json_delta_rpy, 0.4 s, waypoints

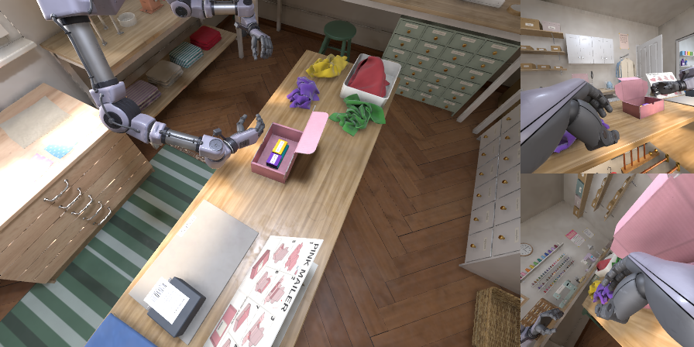R 476 -239 971, 9 99 -6, 100 -9 1, 34, tips 15 22 125, 23 71 125, 5 71 125, -13 72 122, -33 72 109. L 495 173 959, -1 -77 -64, -71 46 -54, 34, tips 15 -22 124, 23 -72 125, 5 -71 126, -13 -72 122, -33 -72 110. Base. Camera 543 -892 1669, -3 50 -87, 100 3 -2

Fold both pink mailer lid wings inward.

{"right": {"position": {"x": -3.1, "y": 4.6, "z": 1.8}, "rotation": {"roll": 3.4, "pitch": -0.9, "yaw": 0.6}, "grip": 0.35, "thumb": {"thumb_x": 0.3, "thumb_y": 0.2, "thumb_z": -0.7}, "index": {"index_x": -0.2, "index_y": 0.2, "index_z": 0.0}, "middle": {"middle_x": 0.0, "middle_y": -0.1, "middle_z": 0.0}, "ring": {"ring_x": -0.4, "ring_y": 0.1, "ring_z": 0.0}, "little": {"little_x": 0.5, "little_y": -0.4, "little_z": 0.0}}, "left": {"position": {"x": -9.5, "y": 26.7, "z": 6.2}, "rotation": {"roll": -15.8, "pitch": 17.8, "yaw": 6.1}, "thumb": {"thumb_x": 0.1, "thumb_y": 0.2, "thumb_z": 0.0}, "index": {"index_x": -0.2, "index_y": -0.1, "index_z": 0.0}, "ring": {"ring_x": 0.2, "ring_y": -0.1, "ring_z": 0.0}, "little": {"little_x": 0.4, "little_y": -0.2, "little_z": 0.0}}, "base": {"forward": 0.1, "left": 0.0, "turn_left": 0.0}}
